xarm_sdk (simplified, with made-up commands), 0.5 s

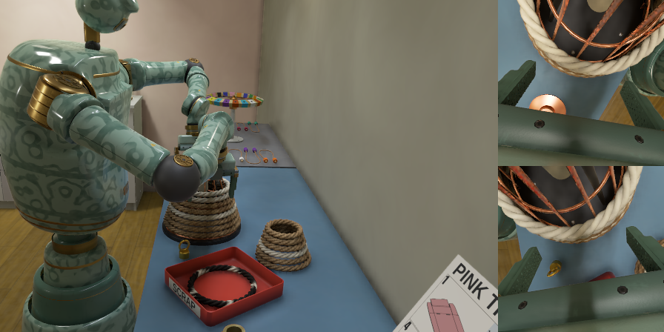R 397 -45 144, -4 22 -97, 97 25 1, 109. L 348 135 144, 6 -22 -97, -97 -26 0, 109. Base. Camera 422 -1169 598, 7 95 -31, 100 -5 6
right.set_servo_cartesian([397.1, -45.0, 144.1, 179.3, -13.1, 104.7])
right.set_gripper_position(840)
left.set_servo_cartesian([347.9, 135.5, 144.2, 179.9, -13.4, -74.9])
left.set_gripper_position(839)
base.move(0.0, 0.0, 0.0)

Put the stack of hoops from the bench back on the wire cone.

right.set_servo_cartesian([397.1, -49.5, 196.9, 179.3, -13.1, 104.7])
left.set_servo_cartesian([346.7, 139.5, 196.9, 179.8, -13.4, -74.9])
